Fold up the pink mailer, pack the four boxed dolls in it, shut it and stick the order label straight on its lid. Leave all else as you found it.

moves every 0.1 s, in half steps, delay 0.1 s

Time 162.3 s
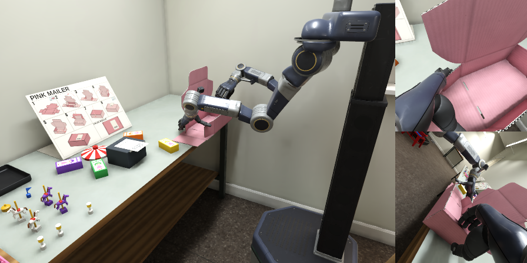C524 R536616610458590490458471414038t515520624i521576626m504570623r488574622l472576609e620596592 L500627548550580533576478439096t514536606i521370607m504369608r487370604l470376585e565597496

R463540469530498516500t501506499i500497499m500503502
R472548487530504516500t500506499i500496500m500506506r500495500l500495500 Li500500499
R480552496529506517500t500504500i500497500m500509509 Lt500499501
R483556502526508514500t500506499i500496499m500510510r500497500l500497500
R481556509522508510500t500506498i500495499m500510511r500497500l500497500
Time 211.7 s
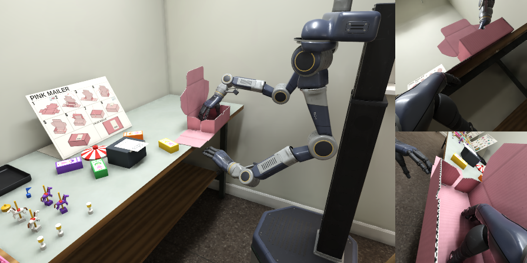C524 R519634590494600499419494441096t514484620i521605625m504605625r487605622l472604603e611596583 L516660517449561561539580454096t515512623i521394624m504394625r487394622l472397603e610606455

Rm501479502 L474476510500486500500
L489452497
L496444493
Rm500479502 L494444497
L493446501500502500500
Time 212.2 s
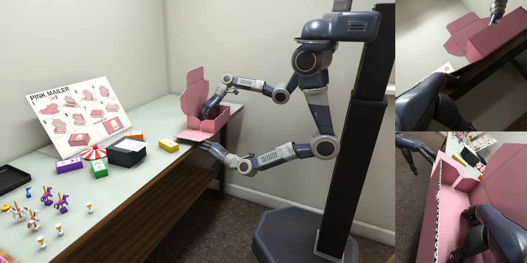C524 R519634590494600499419494442096t514484620i521605625m504605625r487605622l472604603e611596583 L511650518444561556543580457096t515512623i521394624m504394625r487394622l472397603e612606454

L491446505500504500500
L490446512500506500500
L489446518499508501500t500498501i500502501m500502500r500502500l499500500
L490444522497512500500
L493440528497518497500t500496501i500505501m500503499r500503500l500502501
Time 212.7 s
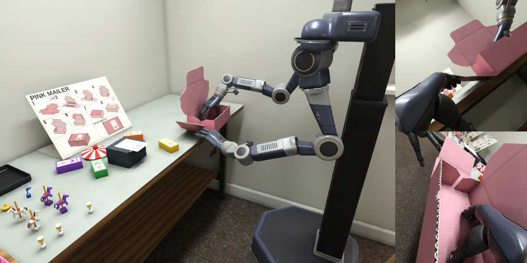C524 R519634590494600499419494441096t514484620i521605625m504605625r487605622l472604603e611596583 L508635520447561559540579455096t515511623i521395624m504396626r488395622l472398604e613605450

L494440535496524496500t500496501i500505501m500501500r500503499
L495440542493526495500t500485503i500509501m500504500r500505499l500502501
L498444548492530497500t501471504i500514502m500508501r500504500
L499452550492532497500t501468502i500515501m500510500r500505500l499502501
L498464551490534495500t502466497i500516499m500510500
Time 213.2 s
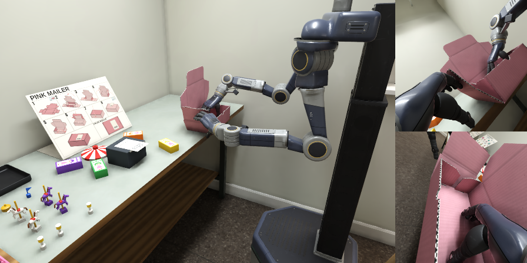C524 R519634590494600499419494441096t514484620i521605625m504604625r487605622l472604603e611596583 L508618532466566567528575440057t516483628i520416628m504405626r488402622l473403606e602608458

L498472551490536495500t502473492i500515498m500514499r500505500l500502501
L494476546490536495500t498514497i501499498r500516500l500513502e435490630
L492480542489536497500t498515500i501503499m500516500r500521500l500522502
L493484539490538498500t498521501i501493499m500503500r500510500l499506501
L493488536489538499500i501493499r500502500l500499500
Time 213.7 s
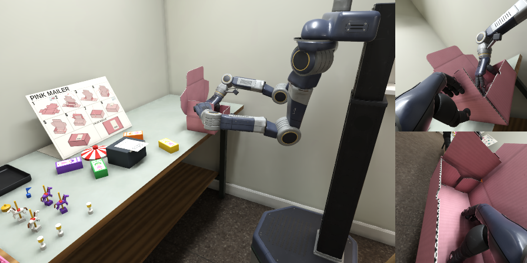C524 R519634590494600499419494441096t514484620i521605625m504604625r487605622l472604603e611596583 L508612543489572568510569428037t515477624i521428625m504424625r488421622l472422609e589607485

L497494535489536499500t500515500i501481499m500488500r500490500l500489499
L503502536490536501500t500504500i501487500m500497500r500497500l501498500
Rt498503501 L504510534489536502500t500506500i501485500m500495500r500495500l500496500
Rm501480503 L503514533486536502500t500501500i501492501m500500501r500499500l501500500
L500516527484534504500m500499500r500499500l500500499
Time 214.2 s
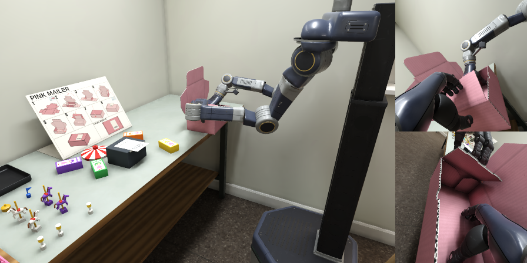C524 R519634590494600499419494441096t514483620i521605625m504604625r487605622l472604603e612596583 L508612551512579560484561423062t515490624i522411624m504415625r488415622l472413609e570598497

L499518523486530505500t500498500i500503501m500502500r500502500l500502500
L499520517486524505500t501493500i499507501
Rm500480502 L499520514486520505500t501484499i499512500m500502500r500502500l500502500
L501516510487510506500t502474496i499516499m500506499
L504514510487502506500t502475494i499515498m500509499r500504500l500503500
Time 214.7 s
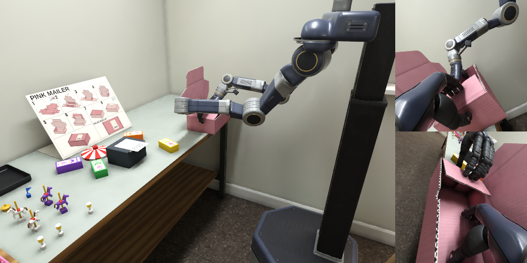C524 R519634590494600498419494441096t514484620i521605625m504605625r487605622l472604603e612596583 L508617555521587545462550422048t516481624i521419625m504418625r488417622l473415609e557591499

L505516512483500508500t501486497i500509499r500507500l500506500
L505520517477500510500t500494499i500503500m500503500r500508500l500507500
Rm501483503 L503520519474500513500t499499500i500500501r500505500
L501520518472500514500t499505502i500499501m500500501r500501500l500501500
L499520517470500514500t499507502i500498501
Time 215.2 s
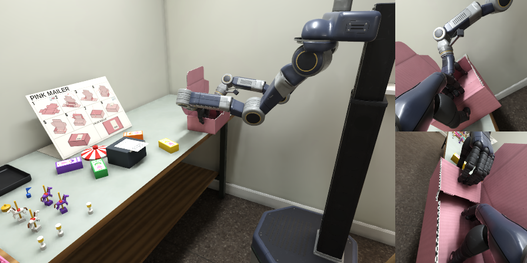C524 R519634590494600499419494441096t513483619i521605625m503603625r487605622l472604603e612596583 L508620556512595527458530414035t516475623i521426625m504425624r488425622l473423609e558591500

Rt500503501m501483503 L497522514470498514500i500500501m500501501r500500499l499500500
Rm501483503 L495522510472498514500t499502500i500501500r500501500
Rt500502501 L495520507472498514500t499500500i500502499m500502500l500501500
Rm501483503 L495520507474498513500i500502499m500502500
Rt500502501 L495520507477500510500t500499500i500502500
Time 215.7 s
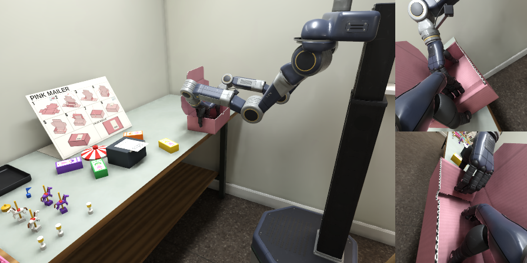C524 R519634591494600498419494441096t513484619i521605625m504604625r487605622l472604603e612596583 L506625558499600501457500410040t515481624i521426625m504425625r488425622l472423609e558589503

L496518504483500508500m501502500
L497514500487500506500
Rt500502501m500484503 L499510499
hold
hold
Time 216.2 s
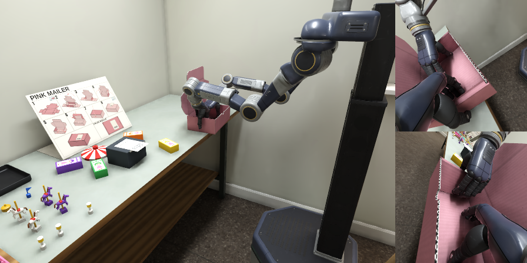C524 R519634591494600498419494441096t514484620i521605625m504604625r487605622l472604603e612596583 L505629558493599488457487411038t515480624i521427625m505427625r488426622l473423609e558588504

Lm499500500
Rt501502501 Le505500509
Lm499499501e513494520
Le517488531
Rm501485503 Li500499500e518484535
Le518482535
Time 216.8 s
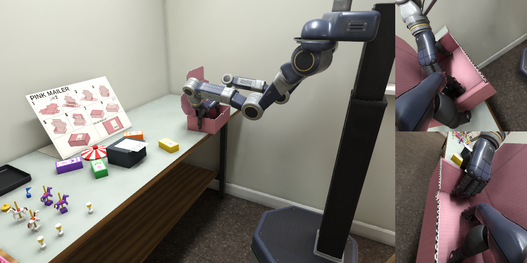C524 R519634591494600499419494441096t514484620i521605625m504604625r487605622l472604603e612596583 L505629558494599489457487411039t515480624i521427625m504426626r488426622l473424609e560587508

Rm500485504 L499502501499500501500e517480536
Lm501500499e517478536
Li500501500e515474535
Rm500486503 L499500499e513472535
Le511470533
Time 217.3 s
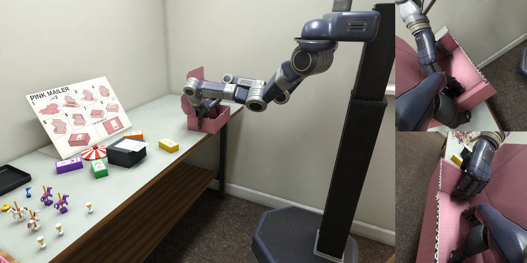C524 R519633591494600498419494441096t514485620i521605625m504604626r487605622l472604603e612596583 L505629558493599489457487411040t515480624i521426625m504426625r488426622l473424609e565581518

Lm500501500e510466532
Le507462531
Rt501501501m500486502 Le506460530
Li500502500e503460527
Le500458524
